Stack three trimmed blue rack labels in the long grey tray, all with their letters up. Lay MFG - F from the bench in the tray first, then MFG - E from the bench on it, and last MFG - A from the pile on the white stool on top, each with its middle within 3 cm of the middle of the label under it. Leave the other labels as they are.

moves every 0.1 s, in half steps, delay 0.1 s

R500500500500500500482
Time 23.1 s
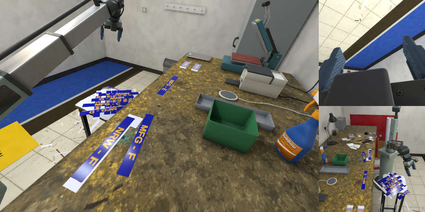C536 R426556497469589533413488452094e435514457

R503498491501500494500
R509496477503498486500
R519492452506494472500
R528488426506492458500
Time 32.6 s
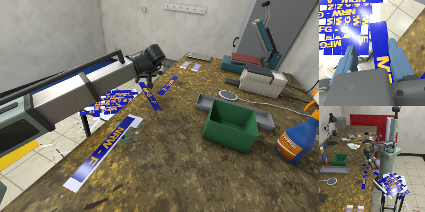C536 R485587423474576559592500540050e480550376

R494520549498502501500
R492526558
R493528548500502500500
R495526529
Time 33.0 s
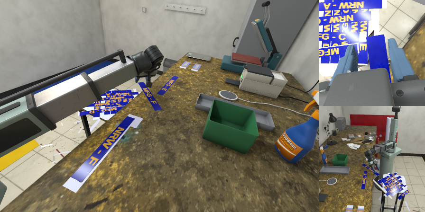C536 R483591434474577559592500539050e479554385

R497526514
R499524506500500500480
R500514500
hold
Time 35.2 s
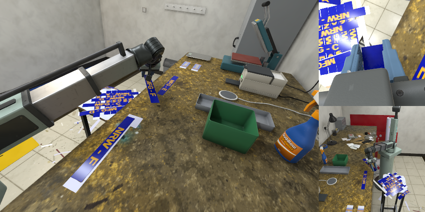C536 R496580430494577564600501508034e481544379

R612466448502578499500
R617468445502578499500
R617472442499576498500
R621476440497576499500
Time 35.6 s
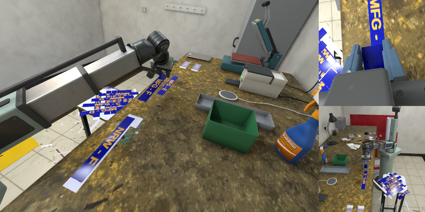C536 R521573418530577557588501453034e484538372

R621480440499574498500
R624486438499572498500
R623492436500568500500
R625496435500566500500
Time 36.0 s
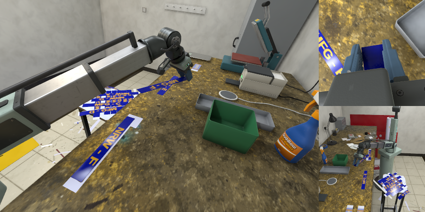C536 R547570405554577534552501415034e496535372

R623500436499562498500
R623504436497560499500
R624506433498560501500
R620504435500560500500
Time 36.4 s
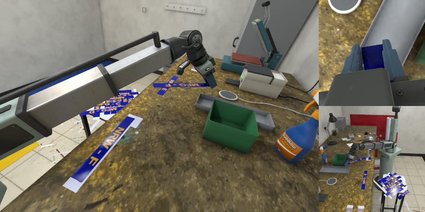C536 R572570391563577507511501401034e515534375

R620504435499560498500
R610506442497556499500
R596506449498548501500
R570502461500534500500
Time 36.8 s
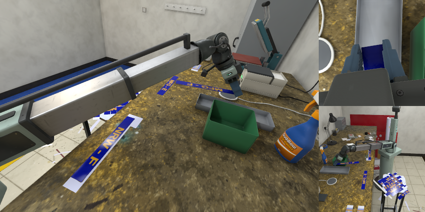C536 R596571379561577481471500404034e539534378

R549502473500524500500
R521502488500512500500
hold
hold
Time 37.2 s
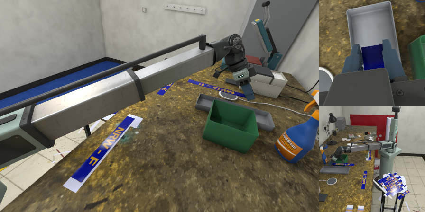C536 R602571375559577475460500408034e547534379

hold
R501500502
hold
R501500502
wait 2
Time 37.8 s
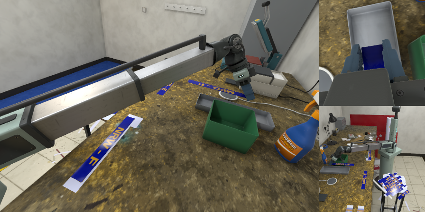C536 R602571375559577475460500408034e547534379

hold
R514506496
R528514489
R547524481499500498500
R561530472
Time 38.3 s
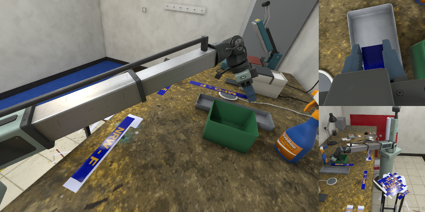C536 R606573374559577475460500408034e552537377

R568536469499500498500
R570540471499500498500
R556544475499500498500
R535540484
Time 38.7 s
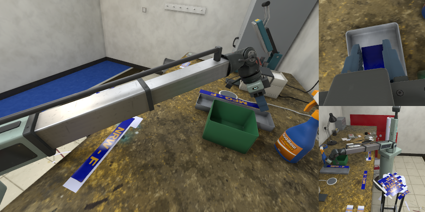C536 R621582367560576474460500408034e565545372

R516542492
R508544497
R503540498
R500532500500500500512
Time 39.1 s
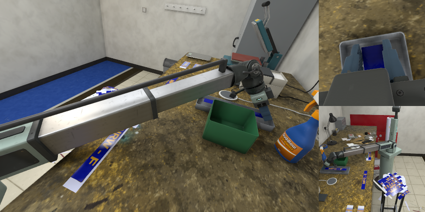C536 R624591366560575474460500408034e567553371

R500520500
hold
hold
hold
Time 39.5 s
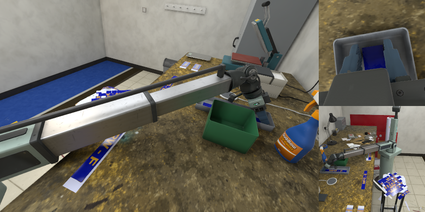C536 R624594366560575474460500408046e567555371

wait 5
R499502498
R498502497
hold
hold
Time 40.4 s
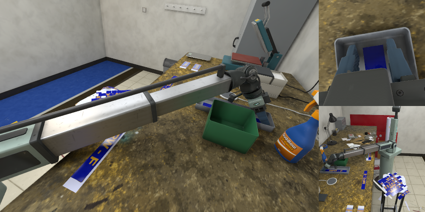C536 R624594366560575474460500408046e567555371

hold
R500484500
R500464500500500500510
R492440503
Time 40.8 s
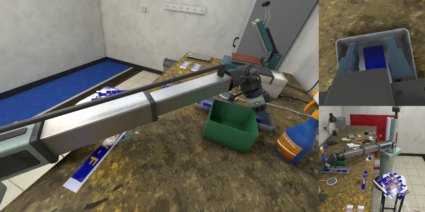C536 R624590366560575474460500408046e567552371

R481428508500498500500
R446438523500492500500
R414462540500486500500
R390476551500482500500
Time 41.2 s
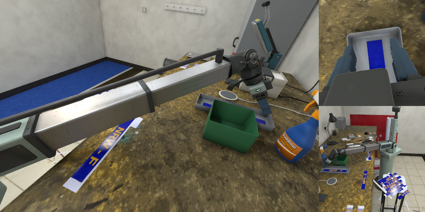C536 R613578371562575477466500406056e556541373

R385484551501482502500
R385488551501484502500
R385488551501482502500
R384488552499480503500
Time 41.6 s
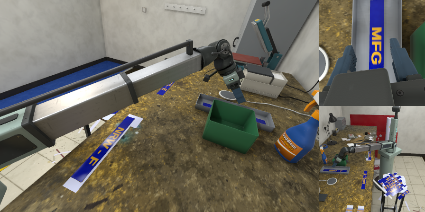C536 R589575382564576486478500402056e531538378

R382490549499478503500
R384498545501470502500
R377506542500458500500
R382516535500446500500
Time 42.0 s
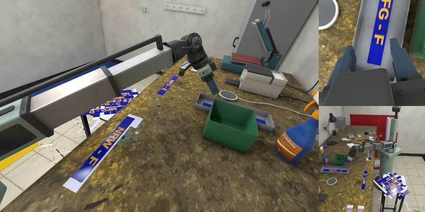C536 R563574391564576500501500400056e506538378

R377522531501434502500
R384526524501430502500
R383528522500428500500
R380530521500424500500
